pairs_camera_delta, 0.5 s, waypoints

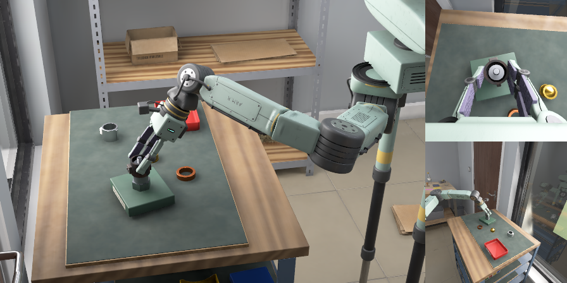R -172 46 1567, -55 77 32, -24 -51 82, 44. Camera 985, 0 -85 -53

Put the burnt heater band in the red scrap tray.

position x=+8 y=-90 z=-2 rotation rx=+0.2 ry=+3.3 rz=+2.6 grip=-10
